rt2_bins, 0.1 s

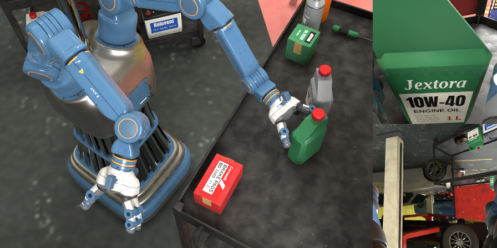R 558 -435 1120, 19 -76 -62, 98 19 7, 115, tips 0 -70 116, 15 68 117, -15 69 117. L 781 135 956, 96 -25 -14, -26 -97 1, 115, tips 0 73 115, 15 -71 117, -15 -71 117. Camera 1012 -610 2155, -37 39 -84, 79 60 -7

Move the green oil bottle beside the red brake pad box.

0 128 128 128 128 128 128 0 128 128 128 128 128 128 128 128 128 128 128 128 128 128 128 0 128 128 128 128 129 128 128 129 128
